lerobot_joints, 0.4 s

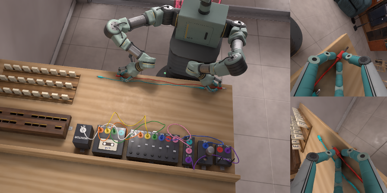R joints 107 48 -128 129 118 -137 33, 406 -404 17, 14 -72 -68, -12 67 -73, 20, tips 0 -19 147, 15 8 146, -16 8 146. L joints 111 5 -130 126 145 -109 59, 308 198 17, -12 72 -68, -12 67 73, 21, tips 0 19 147, 16 -7 146, -17 -7 146. Torso joints 228. Base. Camera 1333 17 1511, -48 -13 -87, -29 96 1
{"right_j1.pos": 106.5, "right_j2.pos": 47.7, "right_j3.pos": -128.1, "right_j4.pos": 129.5, "right_j5.pos": 117.8, "right_j6.pos": -137.2, "right_j7.pos": 32.8, "right_grip.pos": 14, "right_thumb_x.pos": 0.0, "right_thumb_y.pos": -18.5, "right_thumb_z.pos": 146.5, "right_index_x.pos": 15.4, "right_index_y.pos": 7.5, "right_index_z.pos": 145.7, "right_middle_x.pos": -16.0, "right_middle_y.pos": 7.6, "right_middle_z.pos": 145.9, "left_j1.pos": 111.4, "left_j2.pos": 5.4, "left_j3.pos": -129.9, "left_j4.pos": 125.7, "left_j5.pos": 145.2, "left_j6.pos": -108.7, "left_j7.pos": 59.3, "left_grip.pos": 14, "left_thumb_x.pos": 0.0, "left_thumb_y.pos": 19.1, "left_thumb_z.pos": 147.0, "left_index_x.pos": 16.4, "left_index_y.pos": -6.8, "left_index_z.pos": 145.6, "left_middle_x.pos": -16.5, "left_middle_y.pos": -7.1, "left_middle_z.pos": 145.7, "t1.pos": 227.5, "forward.pos": 0.0, "left.pos": 0.0, "turn_left.pos": 0.0}

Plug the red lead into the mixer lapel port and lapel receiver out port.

{"right_j1.pos": 106.2, "right_j2.pos": 48.1, "right_j3.pos": -128.0, "right_j4.pos": 129.4, "right_j5.pos": 117.4, "right_j6.pos": -137.1, "right_j7.pos": 32.5, "right_grip.pos": 16, "right_thumb_x.pos": 0.0, "right_thumb_y.pos": -18.9, "right_thumb_z.pos": 146.5, "right_index_x.pos": 16.6, "right_index_y.pos": 11.3, "right_index_z.pos": 147.7, "right_middle_x.pos": -16.5, "right_middle_y.pos": 11.4, "right_middle_z.pos": 147.9, "left_j1.pos": 111.2, "left_j2.pos": 5.4, "left_j3.pos": -130.0, "left_j4.pos": 125.6, "left_j5.pos": 145.0, "left_j6.pos": -108.6, "left_j7.pos": 59.3, "left_grip.pos": 0, "left_thumb_x.pos": 0.0, "left_thumb_y.pos": 19.8, "left_thumb_z.pos": 146.4, "left_index_x.pos": -2.6, "left_index_y.pos": 1.4, "left_index_z.pos": 136.6, "left_middle_x.pos": 1.0, "left_middle_y.pos": 0.6, "left_middle_z.pos": 137.0, "t1.pos": 227.2, "forward.pos": 0.0, "left.pos": 0.1, "turn_left.pos": 0.0}
